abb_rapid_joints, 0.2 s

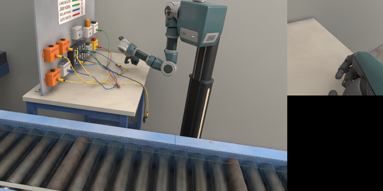R joints 0 -9 51 116 -55 -111 126, 143 -471 889, -6 -48 -87, -99 13 0, 12, tips 18 28 106, 17 66 108, 6 44 74, -10 40 66, -21 40 59. Torso joints 803. Base. Camera 1139 989 1486, -56 -71 -43, -81 58 9
MoveAbsJ [0.2,-8.6,51.1,116.2,-54.7,-111.2,126.2], vmax, fine, tool0;
g_MoveTo 12.4;
Set_thumb [17.6,27.6,106.1];
Set_index [17.3,66.3,107.8];
Set_middle [6.4,43.5,73.9];
Set_ring [-10.1,40.0,66.2];
Set_little [-21.3,39.5,59.3];
Set_torso [802.9];
Set_base [0.0,0.0,0.0];

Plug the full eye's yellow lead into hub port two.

MoveAbsJ [-6.4,-6.2,46.3,118.2,-48.9,-107.9,125.7], vmax, fine, tool0;
g_MoveTo 12.8;
Set_thumb [17.5,27.6,106.1];
Set_index [17.2,66.1,107.8];
Set_middle [6.4,43.6,74.0];
Set_ring [-10.2,40.0,66.2];
Set_little [-21.1,39.5,59.3];
Set_base [-0.1,0.1,0.0];
